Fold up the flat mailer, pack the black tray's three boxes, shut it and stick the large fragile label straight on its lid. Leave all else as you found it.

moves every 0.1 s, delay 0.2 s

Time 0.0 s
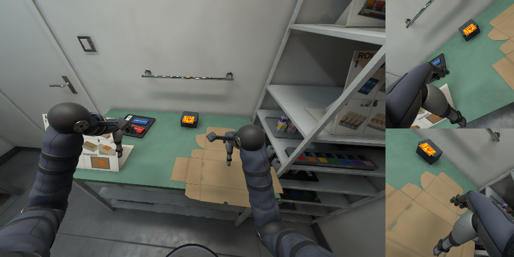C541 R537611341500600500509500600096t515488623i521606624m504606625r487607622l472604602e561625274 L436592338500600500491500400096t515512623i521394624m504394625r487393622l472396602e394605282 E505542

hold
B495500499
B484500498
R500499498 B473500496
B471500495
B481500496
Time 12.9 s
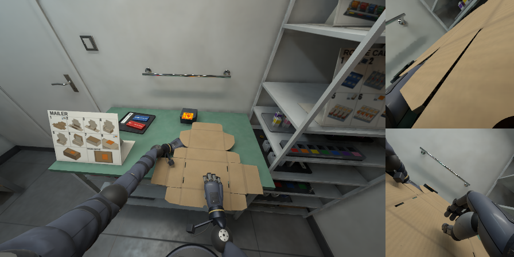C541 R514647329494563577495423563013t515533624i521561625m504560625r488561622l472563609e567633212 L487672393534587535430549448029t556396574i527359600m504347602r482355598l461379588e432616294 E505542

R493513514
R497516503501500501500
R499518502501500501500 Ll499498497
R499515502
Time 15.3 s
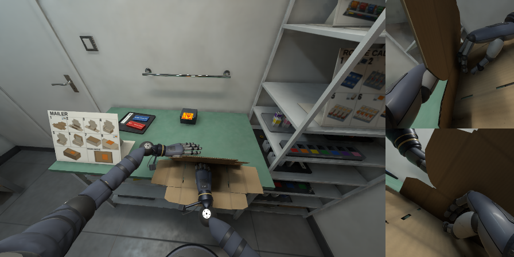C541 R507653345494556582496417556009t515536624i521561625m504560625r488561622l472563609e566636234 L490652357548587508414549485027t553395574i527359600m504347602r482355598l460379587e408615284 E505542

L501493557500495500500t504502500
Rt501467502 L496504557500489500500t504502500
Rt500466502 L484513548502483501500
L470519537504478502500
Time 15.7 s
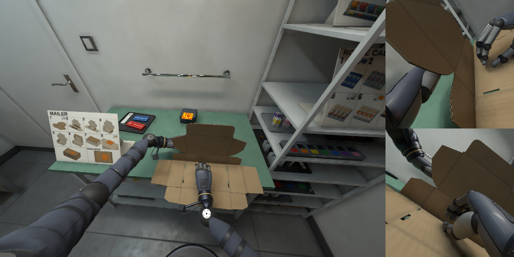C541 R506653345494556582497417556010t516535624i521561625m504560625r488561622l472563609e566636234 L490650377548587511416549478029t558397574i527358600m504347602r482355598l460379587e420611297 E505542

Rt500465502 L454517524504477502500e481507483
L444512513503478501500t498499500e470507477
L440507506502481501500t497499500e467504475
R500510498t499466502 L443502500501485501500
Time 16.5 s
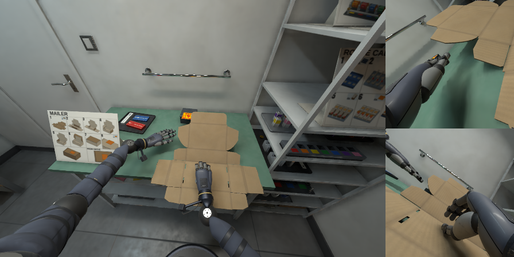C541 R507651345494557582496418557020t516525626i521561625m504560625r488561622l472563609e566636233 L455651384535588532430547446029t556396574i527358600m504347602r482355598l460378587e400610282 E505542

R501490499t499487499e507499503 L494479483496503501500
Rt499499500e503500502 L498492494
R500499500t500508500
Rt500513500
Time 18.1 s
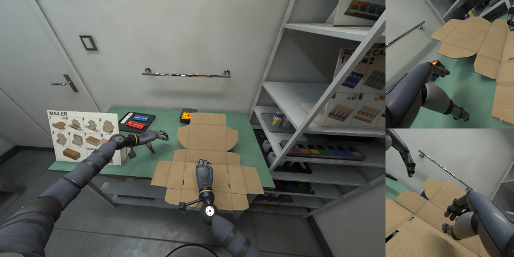C541 R507646344494559581496419558012t515533625i521561625m504560625r488561622l472563609e569635234 L452642377535590525428543446096t522508624i521398625m504393625r487389620l471395601e391605279 E505542

R514491492482499499500t500480500i499519500m500519500r500515500l498520500e510498495 L501500491495492504500
R516491491477498498500t500479500i500521500m500521500r500520500l500518500e520496509 L502501488494490505500
R516497495473499498500r500515500l501512500e522495525 L503501487494489505500
R514502498471499497500i500507500r500511500l502504500 L504501488493489505500
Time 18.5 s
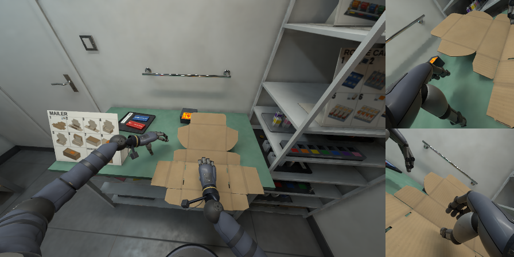C541 R512644341494575565494434575047t515516625i521578625m504578626r488575622l471581610e573635234 L452642373527593523431536437096t516512623i521399626m504394625r487393621l472396602e387602278 E505542

R513503500471498497500l501503500 L503502490493489505500
R513503500473496497500l500503499 L503502491493489505500
R513503501476492496500 L504502491493490505500
R514503502480486496500 L505502492494490505500
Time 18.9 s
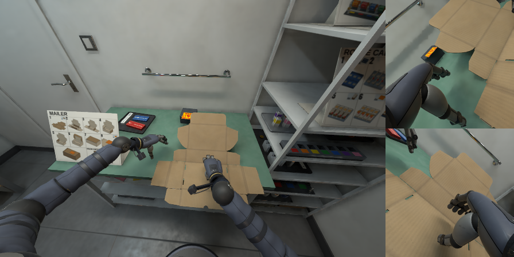C541 R519646339497596529489471595062t515508625i521585625m504585625r487586622l473587610e578632248 L453643368516597517441523423096t516512623i521399626m504394625r487393621l472396602e385600276 E505542

R514502504484480496500l500501500 L505503493494490505500
R511503505488475497500 L505503493494490504500e506503505
R508503505491473498500 L505502494494491504500e507503506
R505503504495472499500 L504503495494492504500
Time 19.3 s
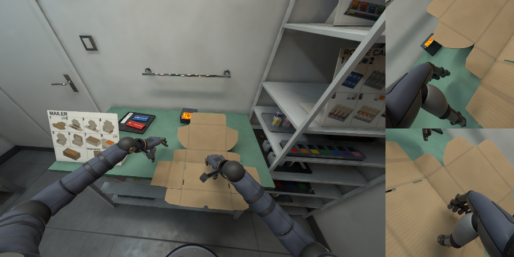C541 R524647340499600506466494594062t515508625i521585625m504585625r487586622l472588609e585627258 L454644365508599511450514414096t516512623i521399626m504394625r487393621l472396602e387602277 E505542

R502502504498470500500 L505504496494492504500
R500503504500468500500 L506505497494493504500
R500503504500467501500 L507506499495494503500
R500503503500467501500 L508509501495494502500
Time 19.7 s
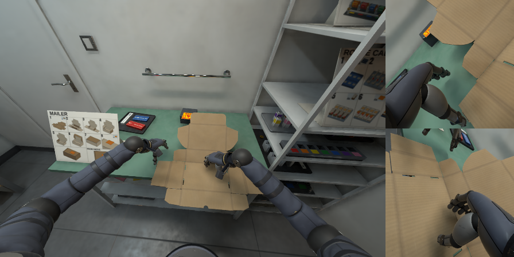C541 R526649341501600500429501570062t515508625i521585625m504585625r487586622l472588609e594618267 L456646363502600503461503408096t516512623i521399626m504394625r487393621l472396602e391604280 E505542

R500503503500468501500 L511512503495495502500
R500504503500472501500 L512512504496496502500
R500505503500477501500 L513509502497496501500
R499507501500483500500 L514505500
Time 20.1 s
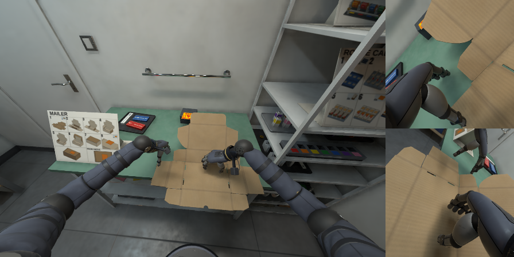C541 R526650343500600500404500529062t515508625i521585625m504585625r487586622l472588609e596612275 L460650363499600495469495405096t516512623i521399626m504394625r487393621l472396602e397607283 E505542

R500509500500491500500 L515503498500498500500
R500513500500497500500 L516502496500498500500
R500517500 L518502495500498500500
R500515500 L515501497
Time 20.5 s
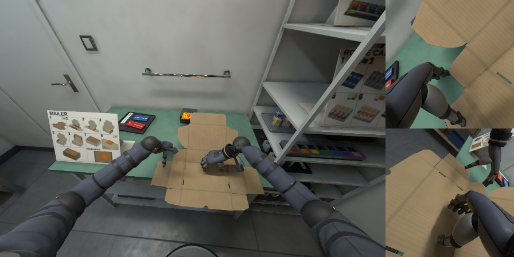C541 R526654343500600500400500509062t515508625i521585625m504585625r487586622l472588609e593610279 L467653363498600493473493404096t516512623i521399626m504394625r487393621l472396602e404611286 E505542

R502513499 Li500495498
R502513499
Rt500502500m500502500 Li501495498
Rt500503500 Li502494498
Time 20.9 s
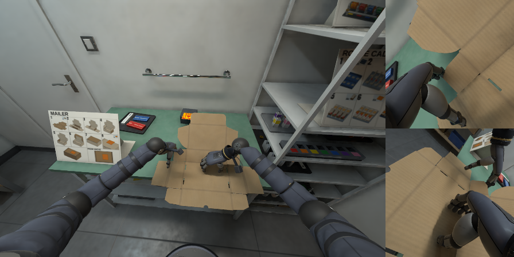C541 R525655344500600500400500509063t515506624i521585625m504584625r487586622l472588609e593611280 L470653363499600493475493403096t516512623i520397625m504394625r487393621l472396602e407612288 E505542

Ri500501500m499503501 Li502494498
Rt499504500
Li501497499
hold
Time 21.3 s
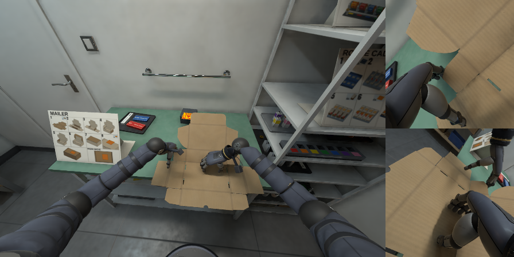C541 R525655344500600500400500509063t515507624i521585625m504585625r487586622l472588609e593611280 L471653362499600493475493404096t516512623i521392623m504394625r487393621l472396602e407612288 E505542

L501498498501500500500i501500500
Rt500505500m500503501 L504491489504500499500i500501500
L505486480505500499500i500502501
L505486476504500499500i500502501
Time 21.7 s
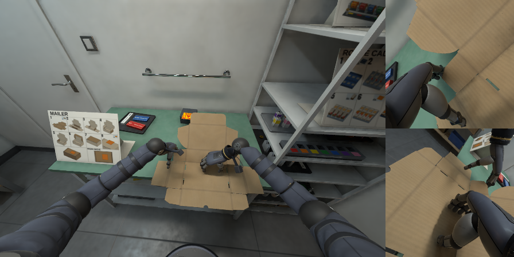C541 R525655344499600500400499509063t515507624i521585625m504585625r487586622l472588609e593611280 L471652361499600495475494403096t515512623i522391623m504394625r487393621l472396602e406612287 E505542

Rt499505501i500500501 L504488476i501503501
Rm499503502 L503491475i501503501
Rt499506501 L503493475i501503501
L509494475
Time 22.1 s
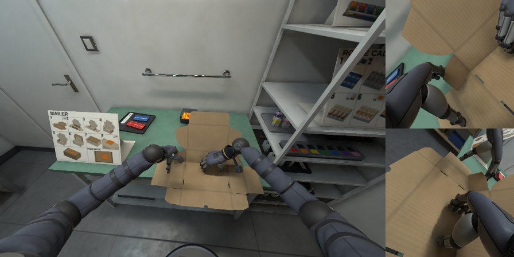C541 R525655344499600501400499509063t515507624i521586625m504585625r487586622l472588609e593611280 L473645351500600500475500403096t515512623i521393624m504394625r487393621l472396602e402613282 E505542

Rt499503500i500502500 L516496479
Rt500505500i500499500m500499500 L523498486e513506505
Rt500509500i500497500m500498500 L527499493
Rt500511500i500496500 L528499500
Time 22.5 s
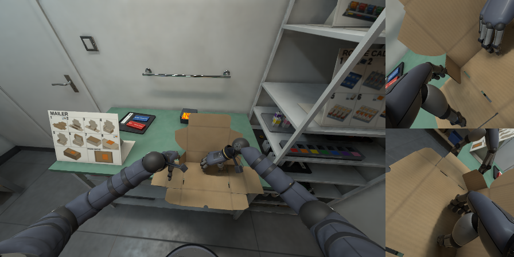C541 R525655344499600501400499509063t515507625i521585626m504585625r487586622l472588609e593611280 L479643340500600500475500403096t515512623i521394624m504394625r487393621l472396602e404616279 E505542

Rt500511500 L527502505i500501500
Rt500510500i500497500 L526506512
Rt500509500 L524509517
Ri500498500 L521512519i500501500
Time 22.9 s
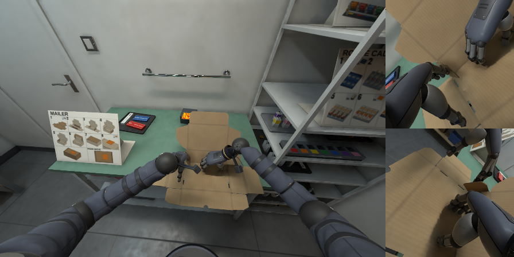C541 R525655344499600501400499509063t515507625i521585626m504585625r487586622l472588609e593611280 L491643341500600500475500403096t515512623i521396624m504394625r487393621l472396602e414619284 E505542

Rt500508500m500499500 L516512517
L508508510i500502501
Rt500507500 L502503504i501503501
Ri500498500 Li501504501
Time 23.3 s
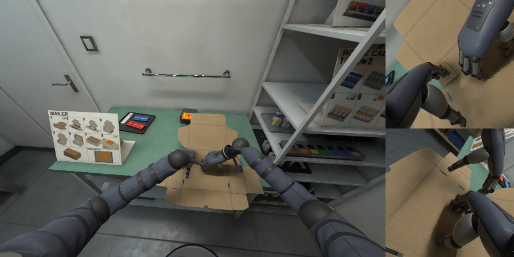C541 R525655344500600500400499509063t515507625i521585626m504585625r487586622l472588609e593611280 L497647347500600499475499403096t515512623i521398625m504394625r487393621l472396602e421619287 E505542

Rt500506500 Li501503501
Ri500499500 Li500503501
hold
Rt500505500 L500502503
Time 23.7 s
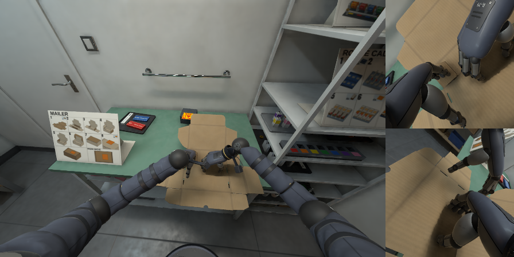C541 R525655344500600500400499509063t515507624i521585625m504585625r487586622l472588609e593611280 L497647347500600500475500403096t515512623i522401626m504394625r487393621l472396602e421619287 E505542

Rt500504500m500500501 L501502504i499500500
L501502503500500500500
Ri501500500
Rt500503500m500501500 Li500498500
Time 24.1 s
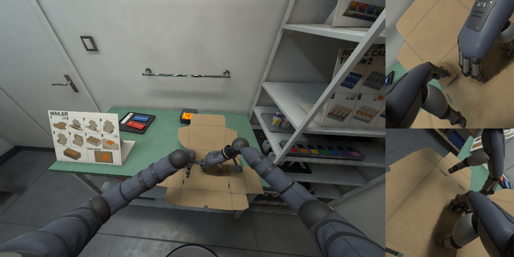C541 R525655344499600500400499509063t515506624i521585625m504584625r487586622l472588609e593611280 L497647347500600500475500403096t515512623i521403627m504394625r487393621l472396602e421619287 E505542

Li500498499
Li500497499
L500501502i500497499
Li501494498
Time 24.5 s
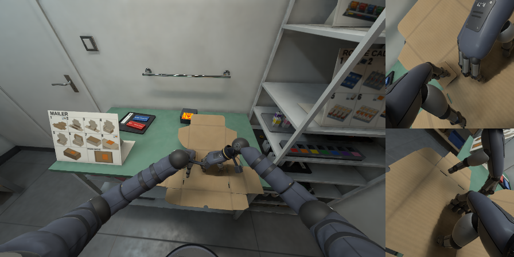C541 R525655344499600501400499509063t515506624i521585625m504585625r487586622l472588609e593611280 L497648347500600500475500403096t515512623i520402627m504394625r487393621l472396602e421619287 E505542

Li501491497
Li501490497
Li501489497
Li501491497
Li500494498
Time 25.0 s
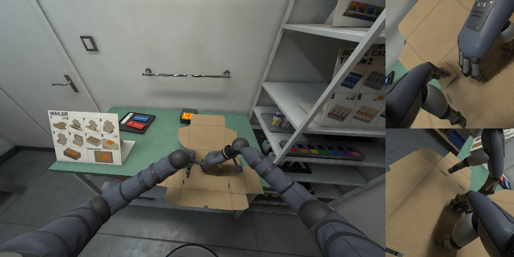C541 R525655344499600500400499509063t515506624i521585625m504585625r487586622l472588609e593611280 L497648347500600500475500403096t515512623i521400626m504394625r487393621l472396602e421619287 E505542

hold
hold
L487495480503500499500
L474489458508500498500i500499500
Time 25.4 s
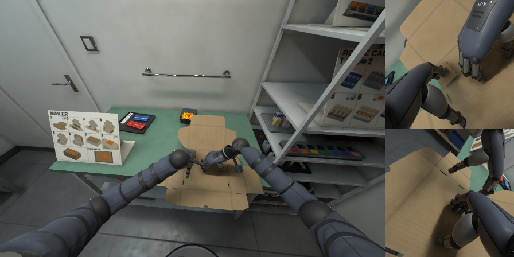C541 R525655344499600500400499509063t515506624i521585625m504585625r487586622l472588609e593611280 L497648347500600500475500403096t515512623i521392623m504394625r487393621l472396602e421619287 E505542

Ri499500500 L472485447514498497500i500501500e457504457
L478484446519495496500i500502501e463503453
L489492448522494495500i500502501e473504452
L499502450523495495500i500502501e483506450
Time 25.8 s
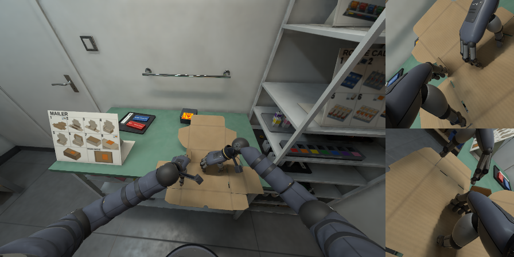C541 R525655344500600500400499509063t516506624i521585625m504585625r487586622l472588609e593611280 L489643333503599512476513404096t515512623i521392623m504394625r487393621l472396602e409621275 E505542

L508512451523497496500e495508448
L515521450522498497500e504509450
L519530451522498497500e511510457
L520538455523499496500e516510466
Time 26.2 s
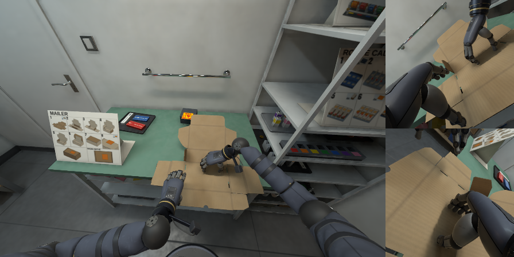C541 R525655344500600500400500509063t515506624i521585625m504585625r487586622l472588609e593611280 L487642312508589545485546412096t515512623i521394624m504394625r487393621l472396602e401623254 E505542

L519544460523500496500e521511476
L516550469521501497500e528513487
L513551480518501497500e533514495
L511547495513501498500
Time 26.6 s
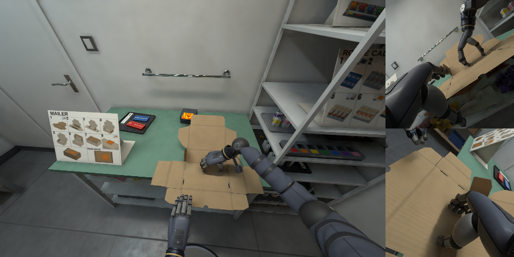C541 R525655344500600500400500509063t515507624i521586625m504585625r487586622l472588609e593611280 L496659291511565575491576436096t515512623i521394624m504394625r487393621l472396602e411629238 E505542

L509539509507500499500
L508527522502500500500
L507515525500500500500
L504507516
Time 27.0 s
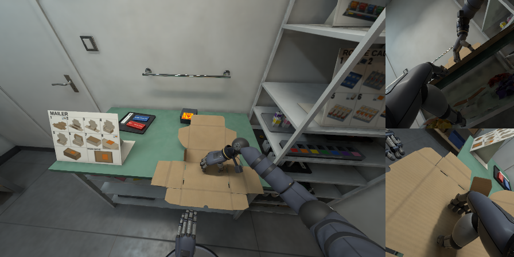C541 R525655344500600500400500509063t515507624i521586625m504585625r487586622l472588609e593611280 L501676291513550586493587451096t515512623i521394624m504394625r487393621l472396602e424634240 E505542

hold
L500500502
hold
L501496502
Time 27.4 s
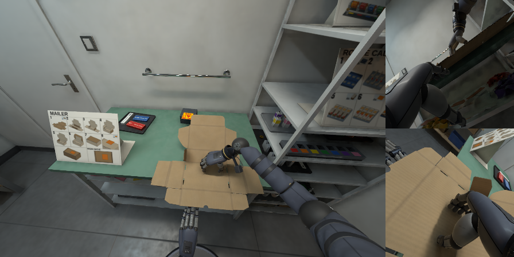C541 R525655344500600500400500509063t515507624i521586625m504585625r487586622l472588609e593611280 L502679296513550586493587451096t515512623i521394624m504394625r487393621l472396602e426634242 E505542

L502485502
L504475502499500500500
L506471503497500501500m500499500
L509470505495500501500
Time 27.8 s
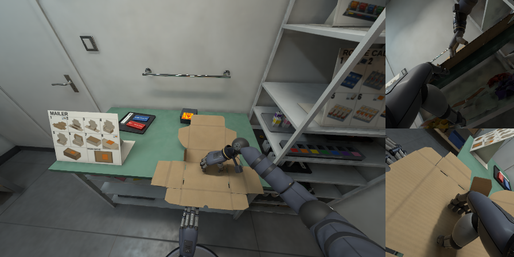C541 R525655344500600500400500509063t515507624i521586625m504585625r487586622l472588609e593611280 L503676296513550586493587451096t515512623i521394624m504395625r487393621l472396602e424634242 E505542

L511470507493500501500m501494499
L512472510490500502500m501493498
L513473514488501502500m502492498e501500503
L513476518486501502500m502491498e505501506
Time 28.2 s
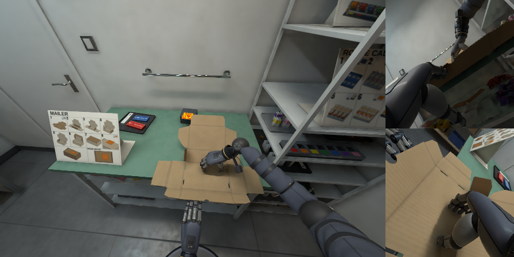C541 R525655344500600500400500509063t515506624i521585625m504585625r487586622l472588609e593611280 L506664297512556582492583444096t515512623i521394624m503399626r487393621l472396602e421633241 E505542

L512479523484500503500m502491498e510503507
L510484526483500503500r501499500
L507490529482500503500r501498500
L505496531483501503500m501493499
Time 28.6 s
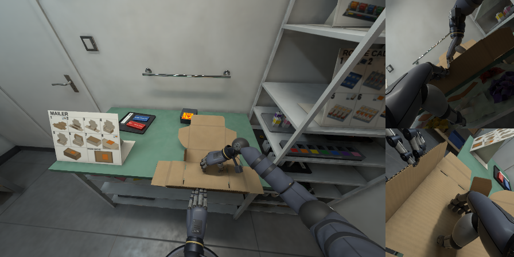C541 R525655344500600501400500509063t515506624i521585625m504585625r487586622l472588609e593611280 L511654304510573568490569428096t515512623i521395624m504395625r487395622l472396602e423633243 E505542

L504505532485501503500
L495507524487503502500
L476499503490507502500m500494499r500501500e469492510
L457493488493509502500e445484501
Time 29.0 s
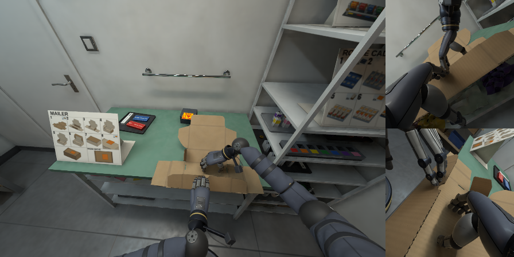C541 R525655344500600501400500509063t515507624i521586625m504585625r487586622l472588609e593611280 L513651315508587549487549414096t515512623i521394624m505393625r488392622l472396602e429635248 E505542

L448494483495506501500m498497500e441479493
L447498484496502501500m498500500e444475488
L448502485496500502500m498502501e446470486
L448506486496499502500m498503501e447464486
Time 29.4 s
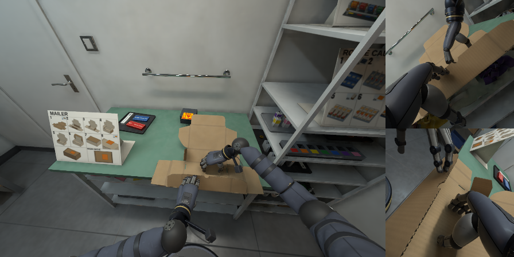C541 R525655344500600501400500509063t515507624i520586625m504585625r487586622l472588609e593611280 L499649311511591539477540412096t515512623i521394624m506387624r488394622l472396602e410629249 E505542

L448510485496499501500m498503501e448458487
L456511487m499503500
L477507494498500501500
L494503500m501502500
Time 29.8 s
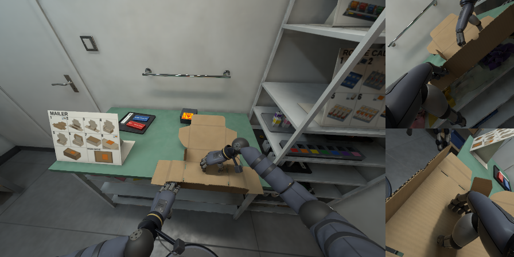C541 R525655344500600501400500509063t515507624i520586625m504585625r487586622l472588609e593611280 L476650304509593534476536410096t515512623i521394624m503391625r488394622l472396602e387614243 E505542

hold
hold
hold
L497498513
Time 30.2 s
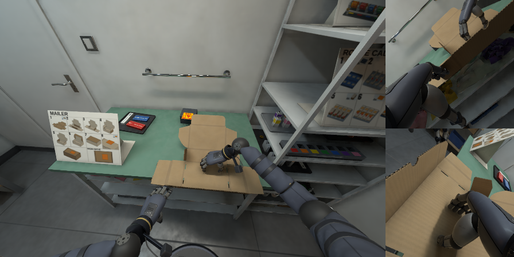C541 R525655344500600500400500509063t515507624i520586625m504585625r487586622l472588609e593611280 L470652302509594533476534409096t515512623i521394624m504394625r488394622l472396602e382608242 E505542

L495495525498501500500
L497494531494501501500
L502493531491500503500m500499500
L510493529489500503500
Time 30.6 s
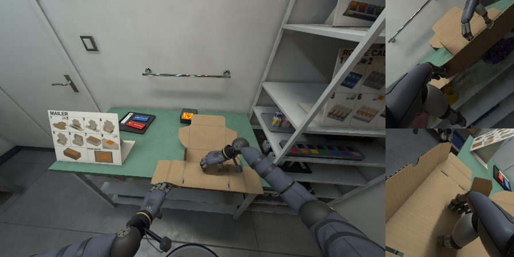C541 R525655344500600501400500509063t515507624i520586625m504585625r487586622l472588609e593611280 L469651307509594532475533409096t515512623i521394624m504395625r488394622l472396602e381607245 E505542

L517492526489500503500e522514538
L523490520486500504500i500498499
L526489514483500505500i500497499
L528492506487501503500i501497499
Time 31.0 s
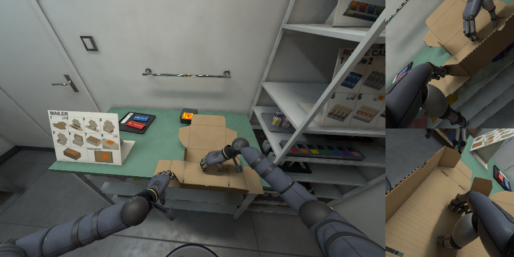C541 R525655344500600501400500509063t515507624i520586625m504585625r487586622l472588609e593611280 L474647319504599515474516405096t515512623i521396625m504394625r488394622l472396602e391613264 E505542

L529496499494501501500
L527500492498500501500i501497499
L524503488i501498499
L521507483
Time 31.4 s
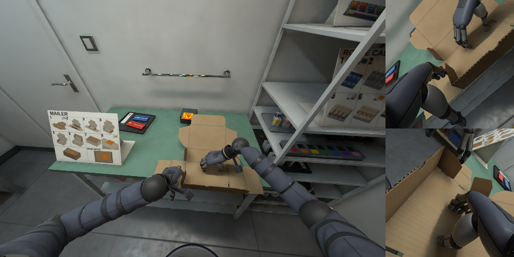C541 R525655344500600500400500509063t515507624i521586625m504585625r487586622l472588609e593611280 L484644319501600500473500404096t515512623i521394624m504394625r488394622l472396602e402618273 E505542

L517509481
L509506487
Li501497499
hold
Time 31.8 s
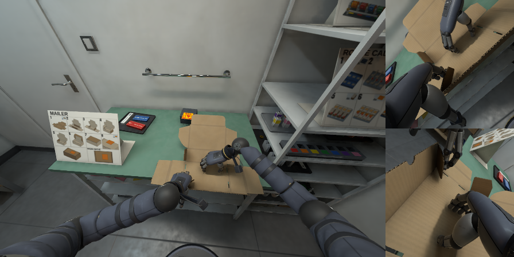C541 R525655344500600501400500509063t515507624i520586625m504585625r487586622l472588609e593611280 L493646311500600500473500404096t515512623i521396625m504394625r488394622l472396602e411624271 E505542

Li501496499
hold
hold
hold
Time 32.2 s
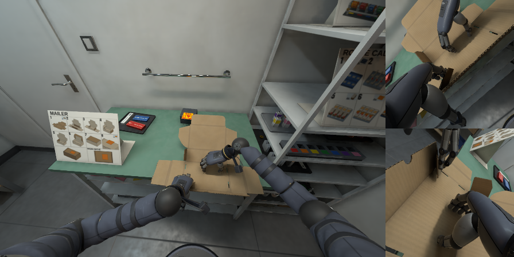C541 R525655344500600501400500509063t515507624i520586625m504585625r487586622l472588609e593611280 L493646311500600500473500404096t515512623i521393624m504394625r488394622l472396602e411624271 E505542

Li500501501
L493498506502500499500e489494501
L477493516508500497500i500502501e468484496
L463493518515500496500i500502501
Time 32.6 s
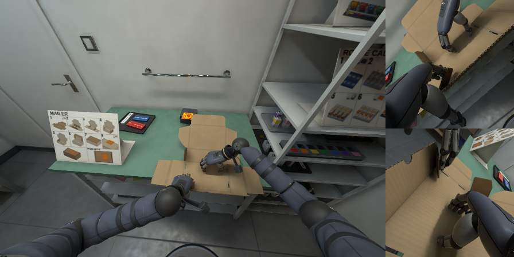C541 R525655344500600501400500509063t515507624i520586625m504585625r487586622l472588609e593611280 L493646311500600500473500404096t515512623i521392623m504394625r488394622l472396602e410623271 E505542

L459498507521499494500
L462503496525500493500
L467507491526500493500
L470512490525500493500e468473457
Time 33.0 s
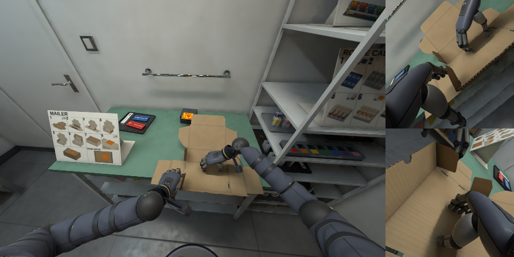C541 R525655344500600500400500509063t515507624i521586625m504585625r487586622l472588609e593611280 L480644317506598521475521406096t515512623i521394624m504394625r488393622l472396602e393615263 E505542

L474522490524500493500e481481465
L477531490522501494500e492491475
L477541489523500494500e502502487
L477548490525500493500e513516494
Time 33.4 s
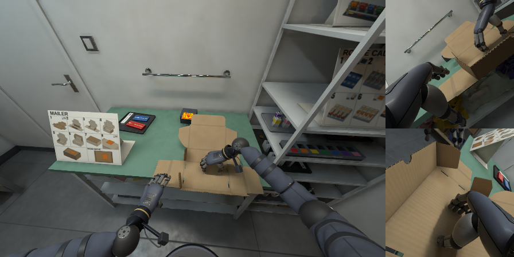C541 R525655344500600501400500509063t515507624i520586625m504585625r487586622l472588609e593611280 L467648314515582555479557421096t515512623i521394624m504394625r488393622l472396602e379604245 E505542

L484548494523501493500
L493545500519501494500
L500537510515500496500
L503529518511500497500
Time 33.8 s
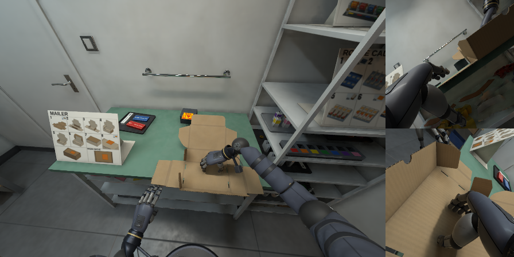C541 R525655344500600501400500509063t515507624i520586625m504585625r487586622l472588609e593611280 L458666310522556580485583446096t515512623i521394624m504394625r488393622l472396602e384610241 E505542

L504520527507500498500
L505513534504500499500
L504506527
hold
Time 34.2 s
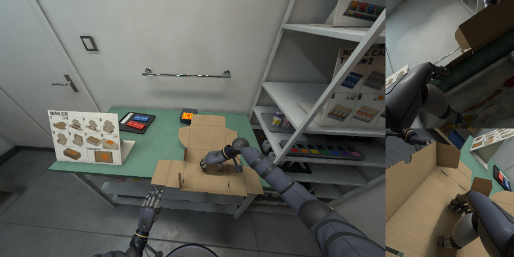C541 R525655344500600501400500509063t515507624i520586625m504585625r487586622l472588609e593611280 L459679319526538589490592463096t515512623i521394624m504394625r488393622l472396602e400623247 E505542

L500501502
hold
hold
hold
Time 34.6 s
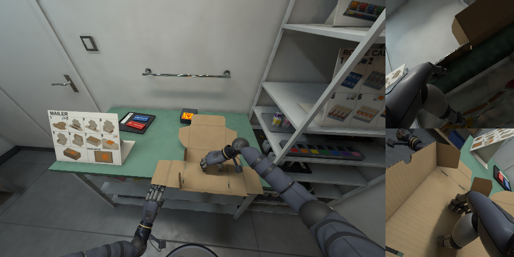C541 R525655344500600501400500509063t515507624i520586625m504585625r487586622l472588609e593611280 L460679324525538589490593464096t515512623i521394624m504394625r488393622l472396602e401624249 E505542

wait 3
L503486500499500501500
L507471499497500501500
L510465499494499502500
L513466500491499502500
